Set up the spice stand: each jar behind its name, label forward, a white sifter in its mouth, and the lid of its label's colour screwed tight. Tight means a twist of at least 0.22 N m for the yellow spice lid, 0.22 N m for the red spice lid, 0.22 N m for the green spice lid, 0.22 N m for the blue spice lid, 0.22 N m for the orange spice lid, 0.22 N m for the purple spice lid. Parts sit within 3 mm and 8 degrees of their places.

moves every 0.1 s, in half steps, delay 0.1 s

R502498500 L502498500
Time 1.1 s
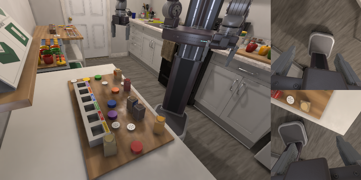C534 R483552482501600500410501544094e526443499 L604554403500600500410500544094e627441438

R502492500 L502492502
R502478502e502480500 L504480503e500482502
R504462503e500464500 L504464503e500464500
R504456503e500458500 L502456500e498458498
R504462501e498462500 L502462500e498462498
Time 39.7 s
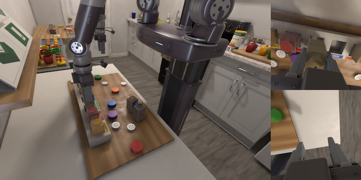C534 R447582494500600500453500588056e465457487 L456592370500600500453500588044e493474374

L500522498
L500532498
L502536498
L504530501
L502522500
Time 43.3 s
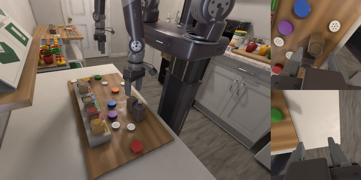C534 R447582494500600500453500588056e465457487 L507590382501600500569500573061e502463383

L502534498
L500546498
L500550498
L502544498502502502500
L504534499
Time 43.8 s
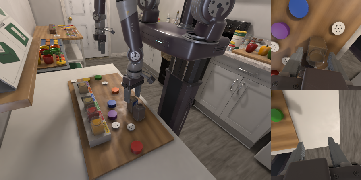C534 R447582494500600500453500588056e465457487 L507602382501600500570499572061e498475382

L504520499
L502508500
hold
hold
L502498498500500500477
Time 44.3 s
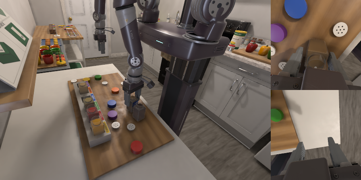C534 R447582494500600500453500588056e465457488 L507605382500600500570500571060e497478382

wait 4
L502498500500500500492
hold
hold
hold
L502488498
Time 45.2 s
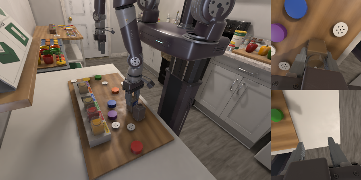C534 R447582494500600500453500588056e465457487 L507605382501600500570499571044e497478382

L496470499500498500500
L473438502500492500500
L447410503500484500500
L415404504500476500500
L388418506500464500500
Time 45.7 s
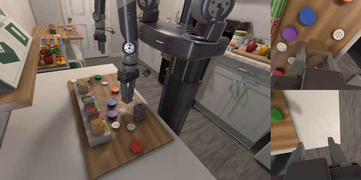C534 R448582494500600500453500588056e465457488 L492585383500600500559500581044e502460383

L376446509500440500500
L372476508500418500500
L372494508500402500500
L376506509500396502500
L392530507499408504500
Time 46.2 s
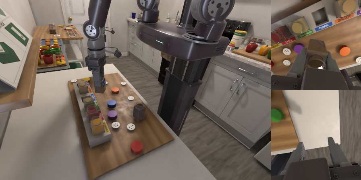C534 R447582494500600500453500588056e465457487 L460581385502600500488501599044e496464384

L417550504499426504500
L451546503501456504500
L482534501501482504500
L498516500
L504504499
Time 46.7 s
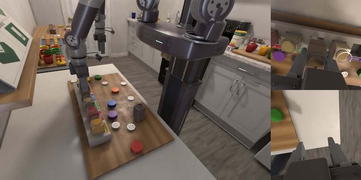C534 R447582494500600500453500588056e465457487 L448591385500600500453500588044e490478384

L504500499500500500500
hold
hold
L502510500
L504522501
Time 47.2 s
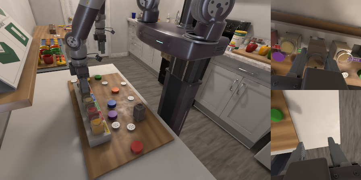C534 R447582494500600500453500588056e465457487 L448593385501600500453500588044e490479384

L504532499
L504536499
L502530500
L502522500
L502512498
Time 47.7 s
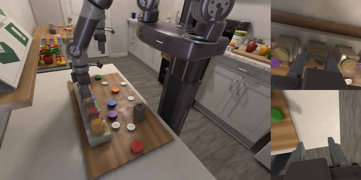C534 R447582494500600500453500588056e465457487 L448601386501600500453500588044e488487384

L502504498
hold
hold
L502500500500500500513
hold
hold
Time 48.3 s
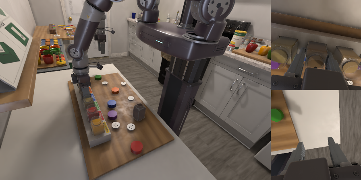C534 R447582494500600500453500588056e465457487 L448602386500600500453500588057e488488384

hold
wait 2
L504486499
L504470499500500500504
L504448499
L506432499
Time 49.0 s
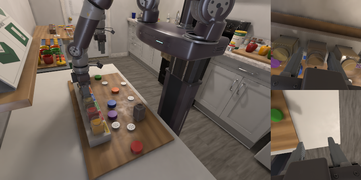C534 R447582494500600500453500588056e465457487 L448598385500600500453500588061e489482384

L521444495
L540466489
L572486480
L599496472500502500500
L614498468
